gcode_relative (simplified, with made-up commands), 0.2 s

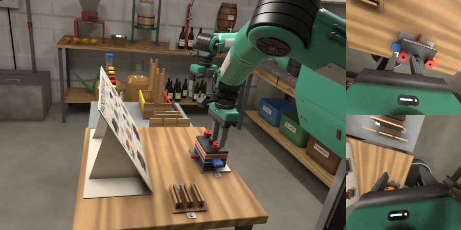R 388 -430 170, 0 0 -100, -87 -49 0, 90. L 394 -127 109, 0 2 -100, 18 -98 -2, 38. Camera 708 642 529, -18 -90 -39, -98 15 10

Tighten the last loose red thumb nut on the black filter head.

T2 G91 G1 X0.4 Y0.5 Z-3.4 A-0.3 B-0.3 C19.6 S38.1
